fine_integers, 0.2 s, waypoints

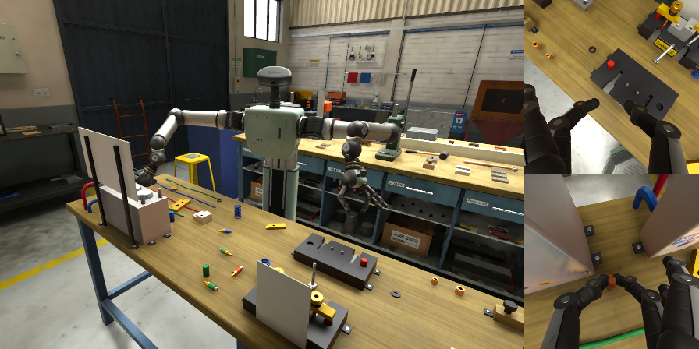R 575 -560 52, 50 -34 -80, -48 -88 8, 2, tips 0 -12 144, 23 80 144, 0 8 146, -23 80 144. L 524 494 190, 53 21 -82, 37 -93 0, 35, tips 0 27 145, 23 -102 129, 0 -26 146, -23 -102 129. Base. Camera 1490 493 655, -87 -34 -35, -37 93 2
57521,-56010,5194,27059,-6502,8730,217,0,-1201,14373,2303,7961,14447,0,786,14603,-2303,7962,14446,52436,49370,19045,-28446,-5377,-8914,3513,0,2720,14475,2303,-10243,12923,0,-2563,14625,-2303,-10244,12923,0,0,0

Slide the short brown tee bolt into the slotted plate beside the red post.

57522,-55963,5661,27058,-6504,8732,0,0,634,13424,2303,7775,14541,0,-2083,12844,-2303,7776,14539,52456,49371,19053,-28446,-5378,-8922,3571,0,2789,14463,2303,-10256,12912,0,-2574,14619,-2303,-10256,12912,-13,-22,5
